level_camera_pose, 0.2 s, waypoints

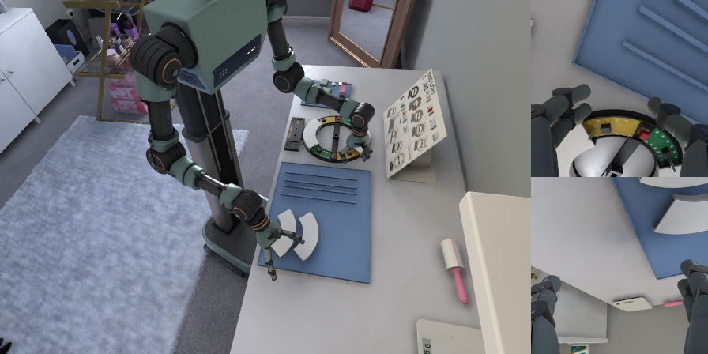R -12 985 475, 45 83 -32, 58 0 82, 126, tips 0 -75 146, 12 74 147, -12 74 147. L 286 1043 934, 0 100 0, -98 0 -21, 62, tips 0 40 145, 12 -39 146, -12 -39 147. Base. Camera 1121, -6 77 64, 100 8 0
R497746369545583468558500582126t500500500i500500500m500500500 L571761484500600500402500479062t500500500i500500500m500500500 B500500500

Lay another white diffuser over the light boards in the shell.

L571761482500600500403500475062
